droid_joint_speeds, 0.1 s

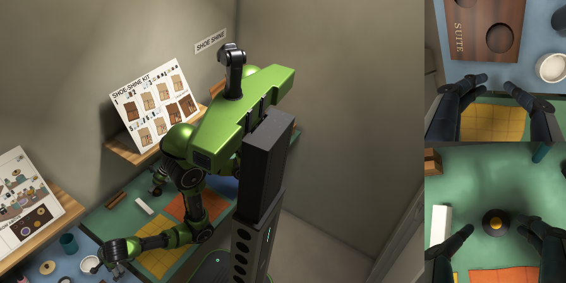R joints -26 -7 108 -151 68 -71, 456 -3 878, 32 -1 -95, -4 -100 0, 73, tips 0 -46 145, 12 44 146, -12 45 146. L joints 64 -13 126 36 -95 118, 276 477 941, 0 5 -100, 99 -12 -1, 27, tips 0 23 145, 12 -21 146, -12 -22 147. Torso joints 693. Base. Camera -427 843 2240, 41 -64 -66, -84 -54 0

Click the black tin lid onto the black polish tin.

[0.02, 0.07, -0.05, 0.02, 0.10, 0.05, 0.41, 0.000, 0.000, 0.000, 0.000, 0.000, 0.000, 0.000, 0.000, 0.000, 0.00, 0.00, 0.00, 0.00, 0.00, 0.00, 0.78, 0.000, 0.000, 0.000, 0.000, 0.000, 0.000, 0.000, 0.000, 0.000, 0.000, 0.000, 0.000, 0.00]
